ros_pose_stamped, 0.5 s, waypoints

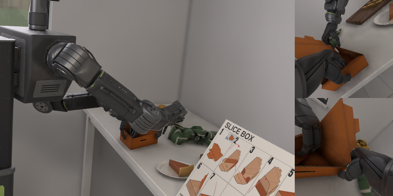R 596 -98 899, -6 24 -97, 50 85 18, 23, tips 13 24 104, 17 61 105, 3 59 105, -11 56 102, -24 57 92. L 473 -57 896, 1 -12 -99, -93 36 -5, 27, tips 13 -20 104, 17 -59 105, 3 -61 105, -11 -58 102, -24 -60 92. Base. Camera -618 -1321 1469, 66 71 -23, 74 -66 10
right_pose: {position: {x: 0.5961, y: -0.0977, z: 0.8989}, orientation: {x: -0.254, y: -0.959, z: -0.109, w: 0.060}}
right_gripper: {position: 0.0232}
right_thumb: {thumb_x: 0.0126, thumb_y: 0.0240, thumb_z: 0.1041}
right_index: {index_x: 0.0174, index_y: 0.0609, index_z: 0.1055}
right_middle: {middle_x: 0.0031, middle_y: 0.0588, middle_z: 0.1048}
right_ring: {ring_x: -0.0106, ring_y: 0.0556, ring_z: 0.1020}
right_little: {little_x: -0.0236, little_y: 0.0574, little_z: 0.0918}
left_pose: {position: {x: 0.4730, y: -0.0565, z: 0.8957}, orientation: {x: 0.563, y: -0.824, z: 0.052, w: 0.030}}
left_gripper: {position: 0.0273}
left_thumb: {thumb_x: 0.0127, thumb_y: -0.0201, thumb_z: 0.1040}
left_index: {index_x: 0.0174, index_y: -0.0594, index_z: 0.1047}
left_middle: {middle_x: 0.0032, middle_y: -0.0606, middle_z: 0.1050}
left_ring: {ring_x: -0.0108, ring_y: -0.0583, ring_z: 0.1020}
left_little: {little_x: -0.0237, little_y: -0.0595, little_z: 0.0917}
base: {forward: 0.0000, left: 0.0000, turn_left: 0.000}

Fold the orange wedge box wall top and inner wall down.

right_pose: {position: {x: 0.5961, y: -0.0976, z: 0.8988}, orientation: {x: -0.251, y: -0.960, z: -0.111, w: 0.059}}
right_gripper: {position: 0.0182}
right_thumb: {thumb_x: 0.0128, thumb_y: 0.0267, thumb_z: 0.1038}
right_index: {index_x: 0.0174, index_y: 0.0580, index_z: 0.1046}
right_middle: {middle_x: 0.0031, middle_y: 0.0577, middle_z: 0.1047}
right_ring: {ring_x: -0.0106, ring_y: 0.0540, ring_z: 0.1020}
right_little: {little_x: -0.0236, little_y: 0.0557, little_z: 0.0918}
left_pose: {position: {x: 0.4676, y: -0.0546, z: 0.8851}, orientation: {x: 0.563, y: -0.824, z: 0.052, w: 0.030}}
left_gripper: {position: 0.0136}
left_thumb: {thumb_x: 0.0133, thumb_y: -0.0300, thumb_z: 0.1025}
left_index: {index_x: 0.0174, index_y: -0.0534, index_z: 0.1044}
left_middle: {middle_x: 0.0032, middle_y: -0.0565, middle_z: 0.1047}
left_ring: {ring_x: -0.0107, ring_y: -0.0550, ring_z: 0.1019}
left_little: {little_x: -0.0226, little_y: -0.0559, little_z: 0.0917}
base: {forward: -0.0002, left: 0.0004, turn_left: 0.001}
